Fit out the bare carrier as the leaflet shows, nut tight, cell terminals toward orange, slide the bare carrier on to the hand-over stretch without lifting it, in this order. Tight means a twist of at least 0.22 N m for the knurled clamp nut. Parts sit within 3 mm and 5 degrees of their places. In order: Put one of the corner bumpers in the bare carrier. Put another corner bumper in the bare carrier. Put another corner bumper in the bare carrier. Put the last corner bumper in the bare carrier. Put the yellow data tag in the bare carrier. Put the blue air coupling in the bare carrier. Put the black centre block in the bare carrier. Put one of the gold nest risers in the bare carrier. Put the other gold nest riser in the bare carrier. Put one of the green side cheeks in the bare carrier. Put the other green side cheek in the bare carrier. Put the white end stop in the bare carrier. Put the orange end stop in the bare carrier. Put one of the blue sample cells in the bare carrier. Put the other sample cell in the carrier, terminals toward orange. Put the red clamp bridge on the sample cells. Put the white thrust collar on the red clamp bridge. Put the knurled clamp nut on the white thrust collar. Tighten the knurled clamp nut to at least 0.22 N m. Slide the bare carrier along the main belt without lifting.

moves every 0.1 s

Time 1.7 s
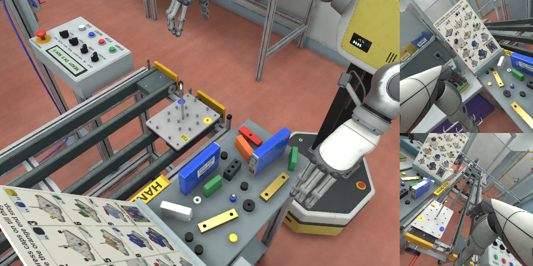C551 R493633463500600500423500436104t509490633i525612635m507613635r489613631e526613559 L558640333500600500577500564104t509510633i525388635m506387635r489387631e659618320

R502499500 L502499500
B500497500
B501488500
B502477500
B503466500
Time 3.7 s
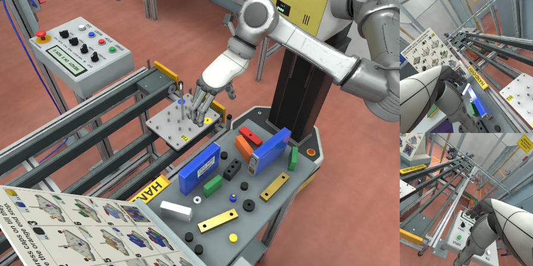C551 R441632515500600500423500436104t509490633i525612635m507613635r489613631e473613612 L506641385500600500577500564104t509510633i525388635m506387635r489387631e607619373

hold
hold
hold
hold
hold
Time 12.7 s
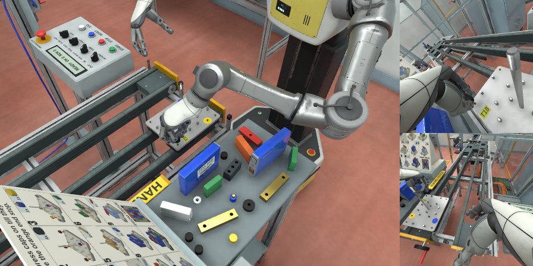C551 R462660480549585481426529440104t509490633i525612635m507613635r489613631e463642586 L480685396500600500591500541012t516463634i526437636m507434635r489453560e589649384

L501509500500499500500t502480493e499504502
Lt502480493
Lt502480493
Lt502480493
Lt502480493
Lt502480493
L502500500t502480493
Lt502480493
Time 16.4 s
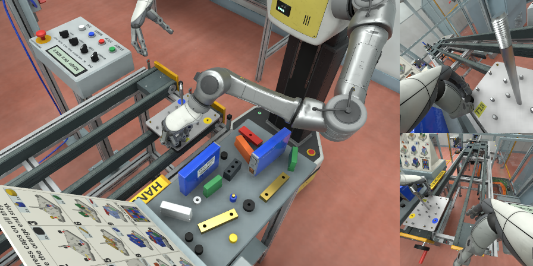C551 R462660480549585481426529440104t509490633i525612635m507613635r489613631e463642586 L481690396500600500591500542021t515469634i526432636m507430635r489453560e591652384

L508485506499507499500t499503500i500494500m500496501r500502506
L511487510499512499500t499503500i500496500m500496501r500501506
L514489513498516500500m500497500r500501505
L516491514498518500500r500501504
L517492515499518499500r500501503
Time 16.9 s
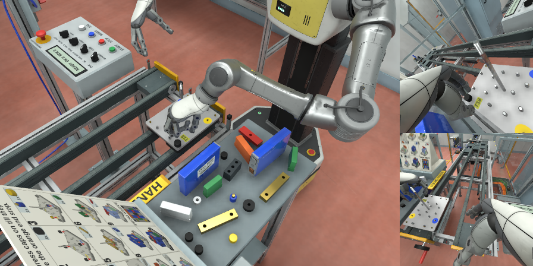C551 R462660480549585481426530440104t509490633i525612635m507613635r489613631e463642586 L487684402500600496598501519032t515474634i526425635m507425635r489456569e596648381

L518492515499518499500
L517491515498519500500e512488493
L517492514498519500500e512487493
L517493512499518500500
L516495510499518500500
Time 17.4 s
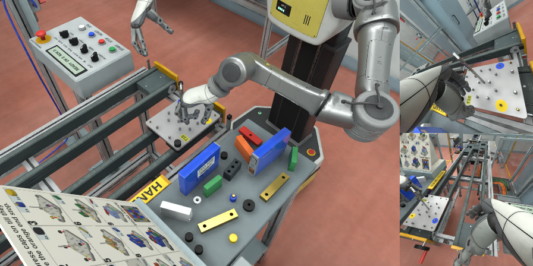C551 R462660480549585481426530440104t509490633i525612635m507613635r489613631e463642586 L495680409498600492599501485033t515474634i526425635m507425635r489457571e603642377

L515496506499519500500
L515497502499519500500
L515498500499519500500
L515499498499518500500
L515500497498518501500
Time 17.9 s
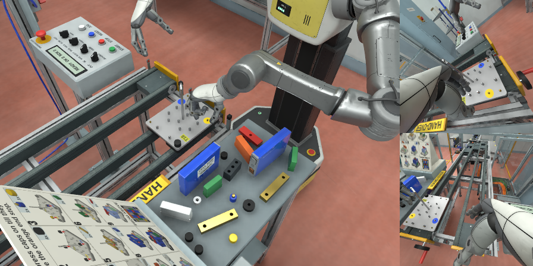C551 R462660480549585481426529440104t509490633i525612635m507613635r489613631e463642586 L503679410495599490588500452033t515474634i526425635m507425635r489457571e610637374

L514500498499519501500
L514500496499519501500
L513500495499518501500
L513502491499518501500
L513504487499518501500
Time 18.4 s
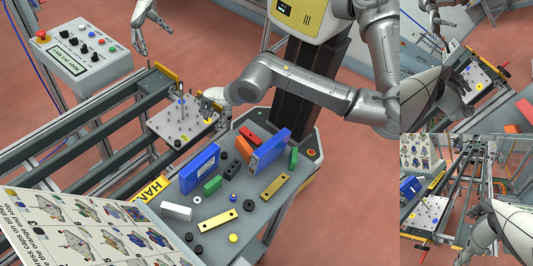C551 R462660480549585481426529440104t509490633i525612635m507613635r489613631e463642586 L509679407488599490566500425033t515474634i526425635m507425635r489457571e615634373

L512507483499519501500
L511508480499519501500
L511508478499518501500
L511508478499518501500
L510508479499517501500
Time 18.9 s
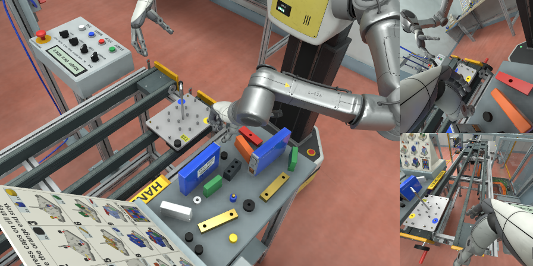C551 R462660480549585481426529440104t509490633i525612635m507613635r489613631e463642586 L515684396482598493537500407033t515474634i526425635m507425635r489457571e617635373

L509509482499515501500
L507508485499512501500
L505508489499509501500
L503509494499505500500
L502509498
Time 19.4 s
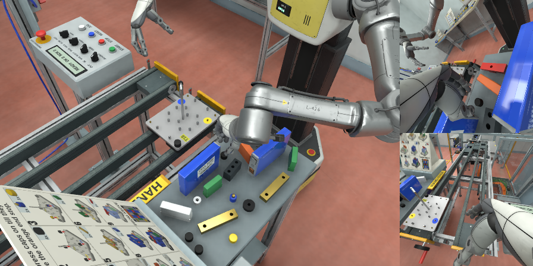C551 R462660480549585481426529440104t509490633i525612635m507613635r489613631e463642586 L517689389479598496517500401033t515474634i526425635m507425635r489457571e615638373

L501505500
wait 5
L501499501
hold
hold
L500506501
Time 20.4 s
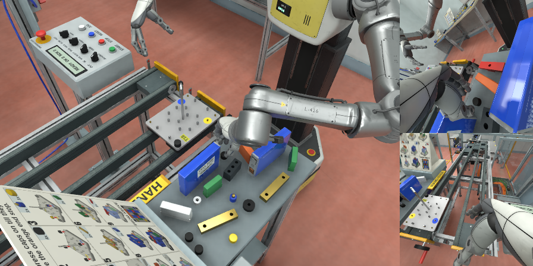C551 R462660480549585481426529440104t509490633i525612635m507613635r489613631e463642586 L517690389480598496517500401033t515474634i526425635m507425635r489457571e615638374

L500512502501500500500
L500515501
L501514501
L501511501e497503501
L501507501
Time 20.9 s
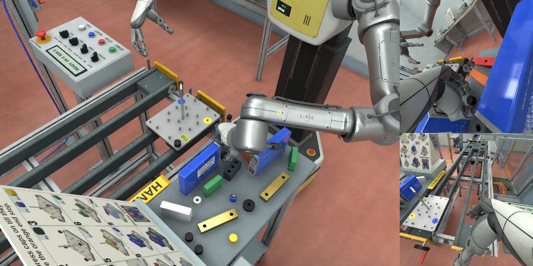C551 R462660480549585481426530440104t509490633i525612635m507613635r489613631e463642586 L517698390480598497517501401033t515474634i526425635m507425635r489457571e614642374

L501503500
hold
hold
Lt500498500i500502500m500501500
Lt501495500i500505500m500504500
Li500505500
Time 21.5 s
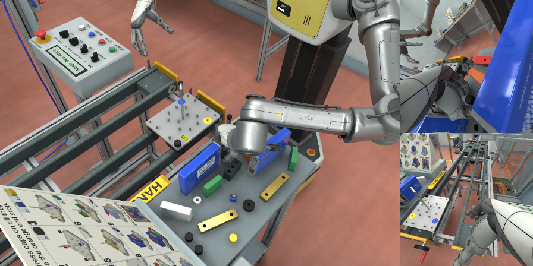C551 R462660480549585481426529440104t509490633i525612635m507613635r489613631e463642586 L517699390480598497517500401027t515471634i526428635m507427635r489457571e614642374

Lt501496500i500505500m500504500
Lt501497500i500505500m500504500
Lt501497500i500505500m500504500
Lt501497500i500505500m500504500
Lt501496500i500505500m500504500
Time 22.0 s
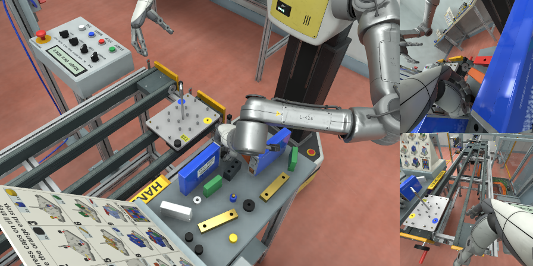C551 R462660480549585481426529440104t509490633i525612635m507613635r489613631e463642586 L517698390480598497517500401017t516467634i526434636m507433635r489457571e614642374

Lt500501500i500500499m500504500
Li500500499m500504500
Lm500504500
Lt501494499i499503500m500501500
Lt501487497i499506499m500502498r500499498
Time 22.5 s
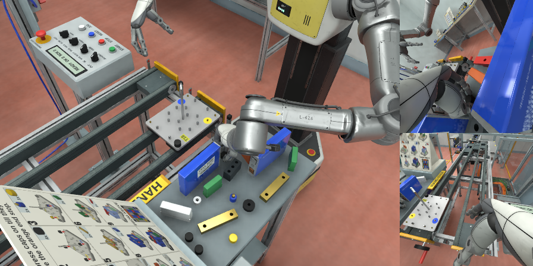C551 R462660480549585481426529440104t509490633i525612635m507613635r489613631e463642586 L517698390480598497517500401015t516467634i526435635m507437635r489457571e614642374

L501498501t501488497i499505499r500500497
L501491500t501488497i499506498m500504498r500500497
L501482499t501487496i499507497m500506497r500500497
L501471500t501486496i498508497r500500497
L500462501t501485496m499506498r500500497
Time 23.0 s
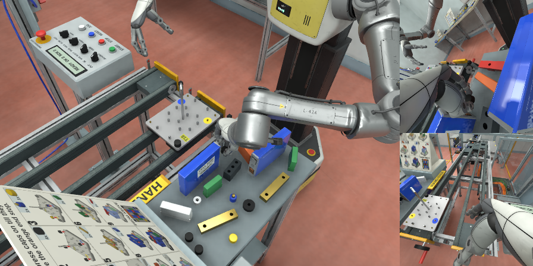C551 R462660480549585481426530440104t509490633i525612635m507613635r489613631e463642586 L517689389480598497517500402013t516466634i526435635m507437634r489456566e615639374

L496454503t501486496r500499497
L491450505t501484496i499509498m499506498r500499497
L482452509t501486496i499508498r500499497e476477501
L474456514t501486496r500499497e469479504
L466464518t501486496i498509497e462482507
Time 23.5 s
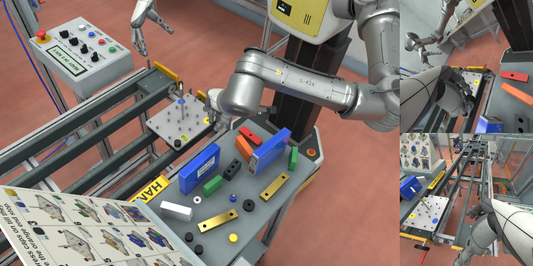C551 R462660480549585481426529440104t509490633i525612635m507613635r489613631e463641586 L508665394480598497517500401012t516465634i526435636m506437635r489455561e606627374

L461472520t501486496r500499499
L456481522t501485495r500499499
L454489523499500501500t501485495
L454497524t501483494i498511496m500506497
L454502524t501481494i498512496m500507497
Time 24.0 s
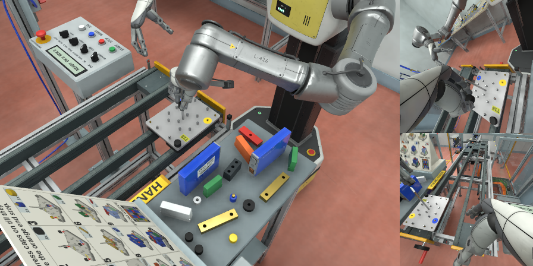C551 R462660480549585481426529440104t509490633i525612635m507613635r489613631e463642586 L483658406480598497517500401012t516465634i526435636m506437634r489454560e582622382

L455509523t501481493i498513495m500508496e455501528
L457517521t501481493e458502530
L461527519t501481493
R502499500 L466534517t501481493m500507497
L475538513t501480493
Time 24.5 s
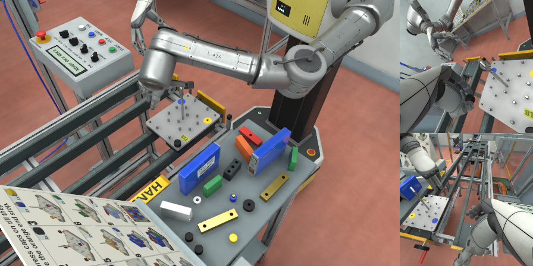C551 R462660480549585481426530440104t509490633i525612635m507613635r489613631e463642586 L461671417480598497517500401011t516465634i527436635m506438634r489454560e560625398

L484538508t501480493
L493533504t501481493
L499527501t500481493
L502519500t500484495i497510496m500506498
L503513500t500487496i497509497m500504499
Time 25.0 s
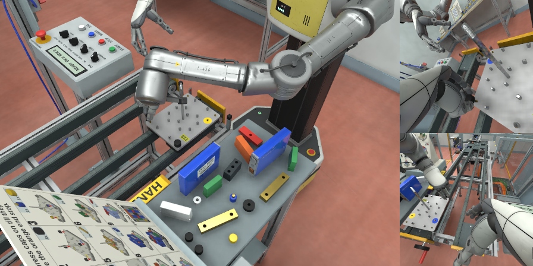C551 R462660480549585481426529440104t509490633i525612635m507613635r489613631e463642586 L458686419480598497517500401012t516465634i526436635m507437635r489454560e555633405

Lt500487497
L502501500t500487496
Lt500486496
Lt500486496m500504498
Lt500486496
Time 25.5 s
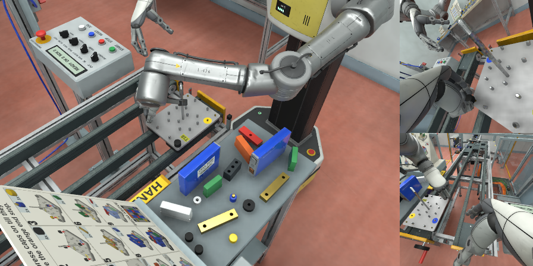C551 R462660480549585481426529440104t509490633i525612635m507613635r489613631e463642586 L457687419479598496517500401012t516465634i525435636m507437635r489454560e555634405

Lt499486496
L503499500t499486496
L504499500t499486496
Lt499486496
Lt499486496
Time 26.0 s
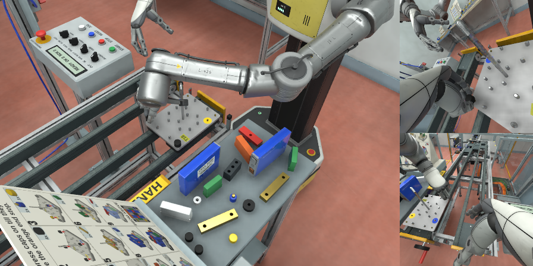C551 R462660480549585481426529440104t509490633i525612635m507613635r489613631e463642586 L458687419479598496517500401013t516465634i525435636m507437635r489454560e556634404

Lt499486496
Lt499486496
Lt499486496
L501501501t499486496
L501503501t499486496
L501504501t499486496
L502504500t499486496e496500505
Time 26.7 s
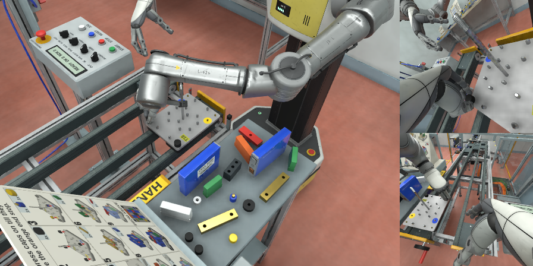C551 R462660480549585481426529440104t509490633i525612635m507613635r489613631e463642586 L457689419480598496517500401013t516465634i525435636m507437635r489454560e555635405

L502504500t499486496e495499505
L502504500t499486496e496500505
L502505501t498486496
L502505500t498487496
L502505500t498486496
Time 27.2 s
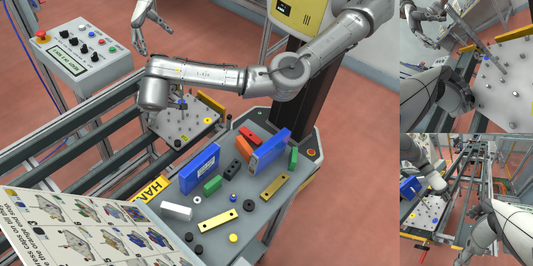C551 R462660480549585481426529440104t509490633i525612635m507613635r489613631e463642586 L457691419479598496517500401013t516466634i525436635m507438635r489454560e555635406

L503507500t499484495i498511496
L502508500t499481494i498512496m500505498
Lt499479493m500506498
Lt502478493i498510497m500507497
Lt502478493
Lt502478493
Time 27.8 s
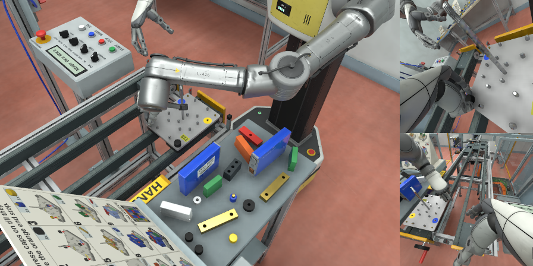C551 R462660480549585481426529440104t509490633i525612635m507613635r489613631e463642586 L457691419479598497517500401012t516466634i525436635m507438634r489454560e555636406

L502506500t501486496i499507498m500505498
L502502500t500497499i500502499m500501499
L502499499t500501500i500499500m500499500
L503498499500500501500
L503498500t500501500i499500500m500499500
Lt500501500i499500500m500499500
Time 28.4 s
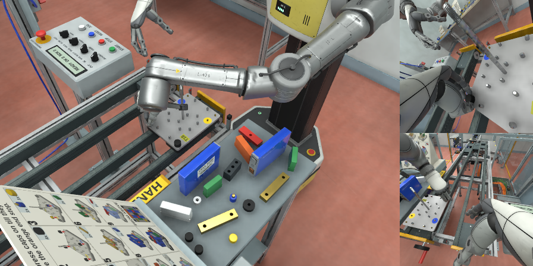C551 R462660480549585481426530440104t509490633i525612635m507613635r489613631e463642586 L457691419479598497517500401016t516467634i526434635m507436635r489454560e555636405

L502496500t499504500i500497500m500497500
L502490499500499500500t499506500i500492500m500491500r500502504
L503484497500497500500t500501500i500496500m500495500r500502505
L506481492500492499500t500502500i500496500m500495501r500501506
L508481488501488498500r500501506
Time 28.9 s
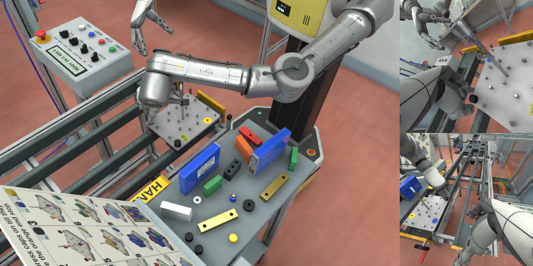C551 R462660480549585481426530440104t509490633i525612635m507613635r489613631e463642586 L458686417480598495523500403026t515471634i525428636m507429635r489456565e558634402

L509481484501484498500t500501500r500501505
L508481482501482499500m500499500r500501504e515489483
L508481482501482499500e516487484
L509480482501483498500e515489487
L509480482502482498500r500500501
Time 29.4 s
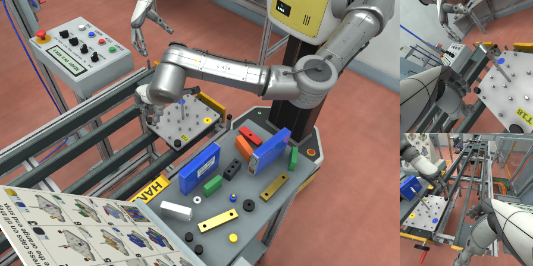C551 R462660480549585481426530440104t509490633i525612635m507613635r489613631e463642586 L462676407486599491552500415029t515472634i525427635m507427635r489457571e567628393

L509481482502482499500
L509481482501482499500
L509481482501483499500
L509482481502483499500
L509484481502482499500
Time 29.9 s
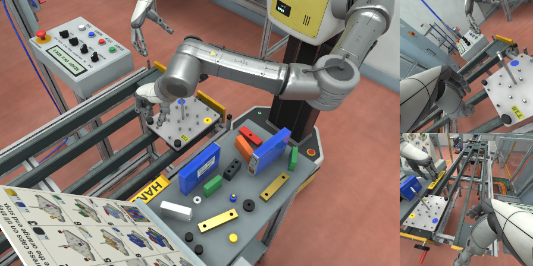C551 R462660480549585481426529440104t509490633i525612635m507613635r489613631e463642586 L466666397492599490577500437029t515472634i525427635m507427635r489457571e575623386

L509487481502482499500
L508491482502482499500
L508495481502482499500
L509497481502482499500e509495495
L509498481502482499500
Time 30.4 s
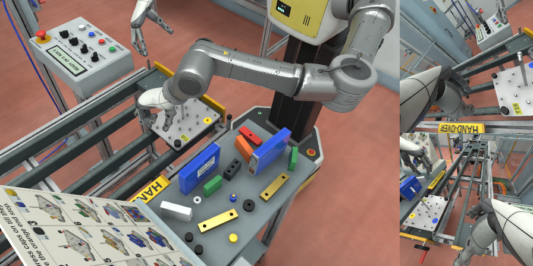C551 R462660480549585481426530440104t509490633i525612635m507613635r489613631e463642586 L470662387497600493594500467029t515472634i525427635m507427635r489457571e582619382

L509498481502483500500
L509499482502483500500
L509500481502482500500
L509500481502482500500
L509499482502482500500
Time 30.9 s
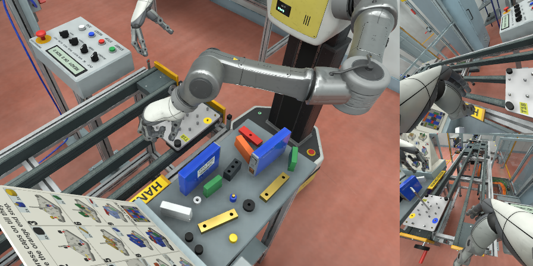C551 R462660480549585481426529440104t509490633i525612635m507613635r489613631e463642586 L474662377500600497600500499029t515472634i525427635m507427635r489457571e588619379

L510499481502482500500
L510499481501482500500
L509499482501482501500
L509499482502482501500e502499498
L509500481502483501500
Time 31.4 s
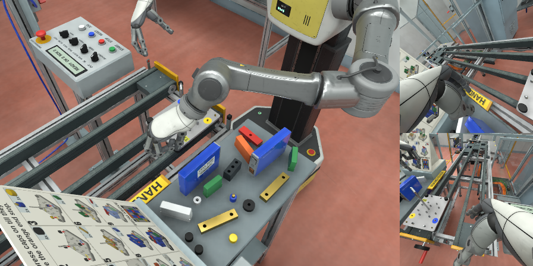C551 R462660480549585481426529440104t509490633i525612635m507613635r489613631e463642586 L478662367500600500594500533029t515472634i525427635m507427635r489457571e591619378

L509499481502483501500
L509499482502482501500
L509499482501482501500
L509499481501482501500
L510499481501482501500
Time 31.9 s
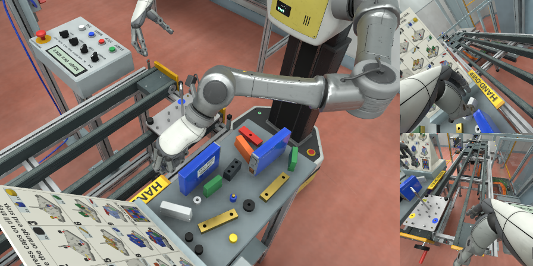C551 R462660480549585481426529440104t509490633i525612635m507613635r489613631e463642586 L482662356497600504578500562029t515472634i525427635m507427635r489457571e593619377

L510500482501482502500
L509500482501482502500
L509500482501482501500
L509500482501483501500e493499502
L509502482501483502500e495500502
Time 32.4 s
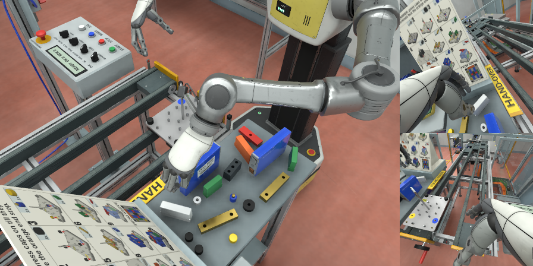C551 R462660480549585481426529440104t509490633i525612635m507613635r489613631e463642586 L486662346493600505553500585029t515472634i525427635m507427635r489457571e593620377

L510504482501482502500
L510509483500482502500
L509512482500482502500
L509515482500482502500
L509517482500482502500
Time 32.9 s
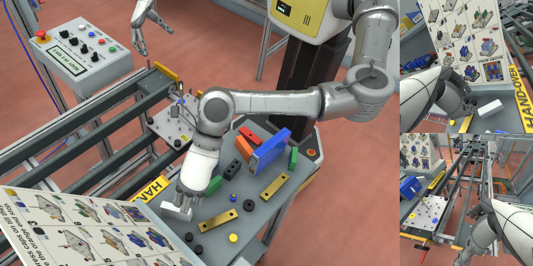C551 R462660480549585481426529440104t509490633i525612635m507613635r489613631e463642586 L490667336487599503522500598029t515472634i525427635m507427635r489457571e591623378

L509518483500482502500
L509518483500482502500
L509517483499482502500
L509517483499482502500
L510517482499482502500e482508509
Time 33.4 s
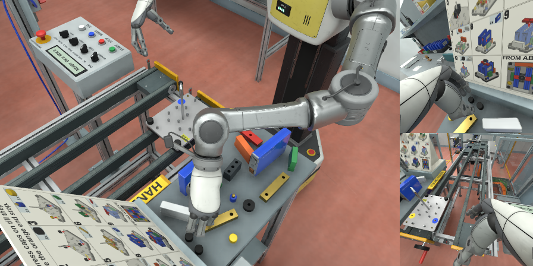C551 R462660480549585481426529440104t509490633i525612635m507613635r489613631e463642586 L494677326483599499488499599029t515472634i525427635m507427635r489457571e586630381

L509517483499483502500
L508516485499484502500
L507516488499486502500
L506514490499489501500
L505512493499492501500
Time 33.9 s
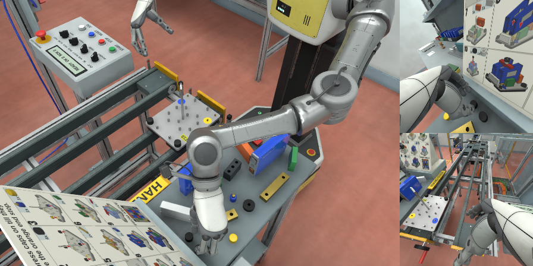C551 R462660480549585481426529440104t509490633i525612635m507613635r489613631e463642586 L497687317481598493461499592029t515472634i525427635m507427635r489457571e578634386

L503510497
L502508500499499500500
L502504500
hold
Li501498500
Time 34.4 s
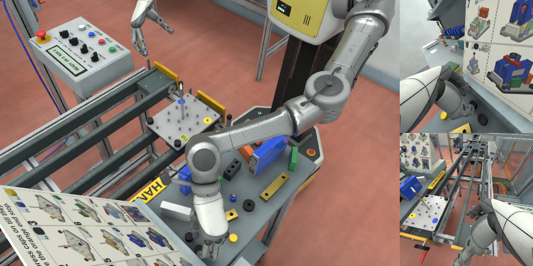C551 R462660480549585481426529440104t509490633i525612635m507613635r489613631e463642586 L498690316481598491458500591028t515472634i525428635m507427635r489457571e576636388

hold
L501503501
L501508501i501497501
L501515501501500500500i501496501
L501518500
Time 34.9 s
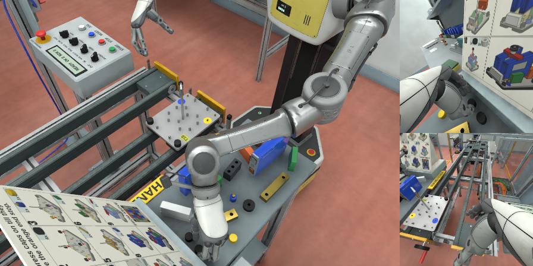C551 R462660480549585481426529440104t509490633i525612635m507613635r489613631e463642586 L498694316481598491457500590028t515472634i525428635m507427635r489457571e575638389

L501517500
L501513501i502496501
L500508501
hold
L501501500t500498500i502499500m500501500
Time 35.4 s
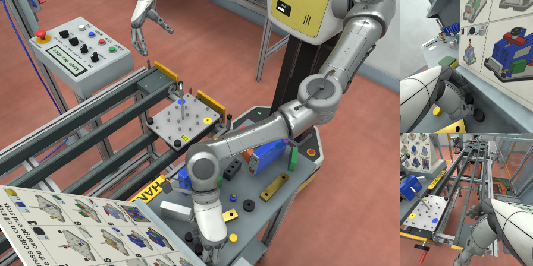C551 R462660480549585481426529440104t509490633i525612635m507613635r489613631e463642586 L498699316481598491457500590028t515472634i525427636m507427635r489457571e574641390

Lt501495500i501504500m500504500
Lt501494500i500505500m500505500
Lt501495500i500505500m500505500
Lt501495500i500505500m500505500
Lt500498500i500505500m500504500
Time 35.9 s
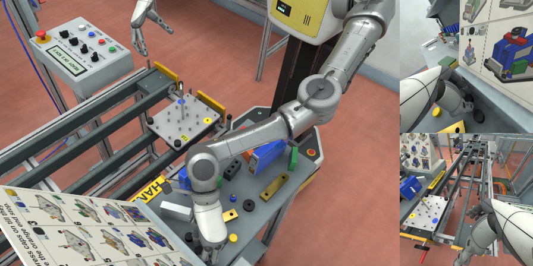C551 R462660480549585481426529440104t509490633i525612635m507613635r489613631e463642586 L498699316481598491457500590016t516466635i525433636m507433635r489457571e574641390

Lt500501500i501500500m500504501
Lt500497499i500502499m500501500
Lt501487496i499505498m500503498r500500498
Lt502479493i499509497m499506496r500500497
Lt503476492i498511496m499509496r500500497
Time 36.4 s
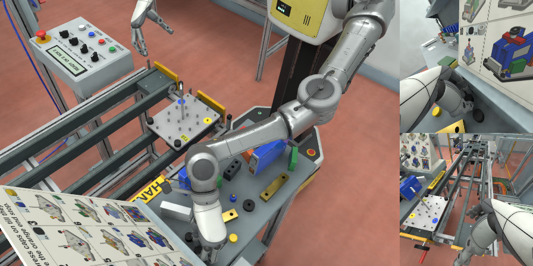C551 R462660480549585481426529440104t509490633i525612635m507613635r489613631e463642586 L497699316481598491457500590013t516464634i526434635m507435634r489457569e574641390

Lt502478493i498512496r500500497
L502494502t502479493m500508497r500500497
L502486504t502479493r500500497
L503478511500501500500t502479493r500500497e511489491
L504472521500503500500t502479493r500499497e519487485
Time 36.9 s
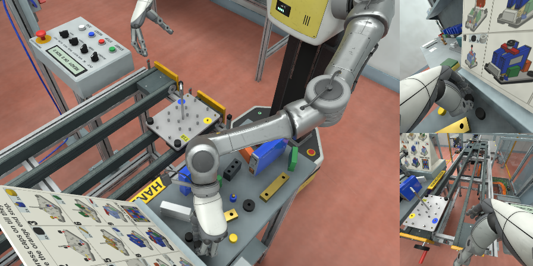C551 R462660480549585481426530440104t509490633i525612635m507613635r489613631e463642586 L498693319481598491459500591012t516464634i526434636m507435635r489457565e577638387

L506467529500504500500t502480493r500499497e523487484
L506464534501505500500t502480493r500499497e522488487
L505464537501506500500t501480493r500499498e518486489
L505465539501506500500t501480493e515485491
L506469542501506500500t501480493r500498499
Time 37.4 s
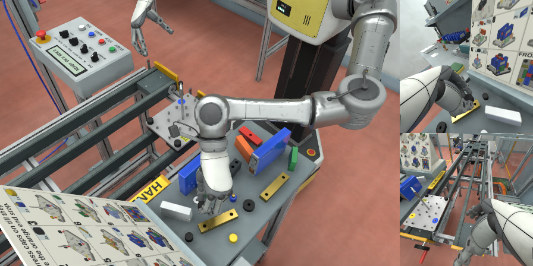C551 R462660480549585481426530440104t509490633i525612635m507613635r489613631e463642586 L500674338479598492467501595012t516464634i526434636m507435635r489455561e591631379

L506474545502506499500t501480493
L507483548502507499500t501480493
L507490551501507499500t501480493
L507495552501507499500t501480493e503500499
L507498553501507499500t501480493e500492499
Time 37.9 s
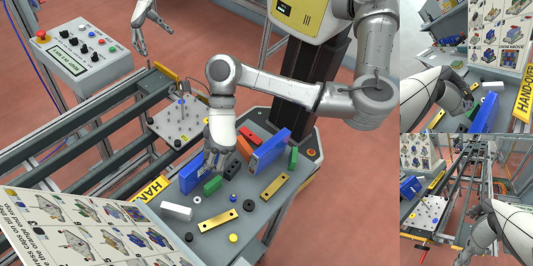C551 R462660480549585481426530440104t509490633i525612635m507613635r489613631e463642586 L504668365479598494479501598012t516464634i526434636m507435635r489453560e596629377

L507500553501507499500t501480493e501478498
L507499552502508499500t501480493e498476499
L507500552502508499500t501480493e494477501
Re500501497 L507502553501507499500t501480493e489477503
L507506552501507499500t501480493e486485504
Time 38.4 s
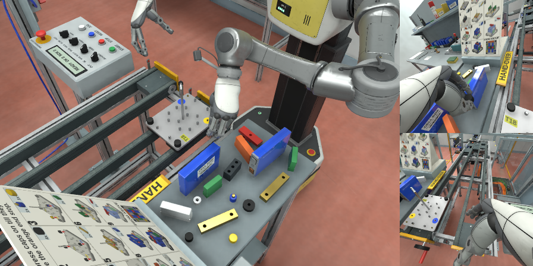C551 R462660480549585481426530440104t509490633i525612635m507613635r489613631e463642586 L507668393478598497493501600012t516464634i526434636m507435635r489453560e595618377

L507511551501507499500t501480493e483499505
L507517549502507499500t501480493e481511507
L506520547501507500500t501480493e479504507
L506522544501506500500t501480493e478499509
L506521540501505499500t501480493
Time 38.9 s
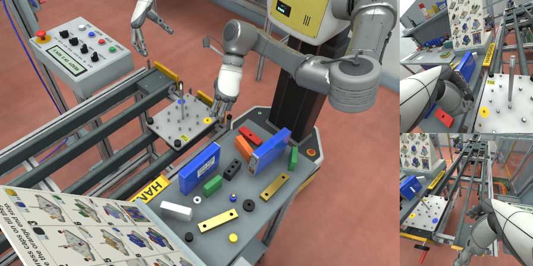C551 R462660480549585481426529440104t509490633i525612635m507613635r489613631e463642586 L510679418479598500505501600012t516464634i526434636m507435635r489453560e585618381

L505519531501504499500t501480493
L504516522501504500500t501480493
L504514512t500480493
L502511505t500480493
L502507501t500480493
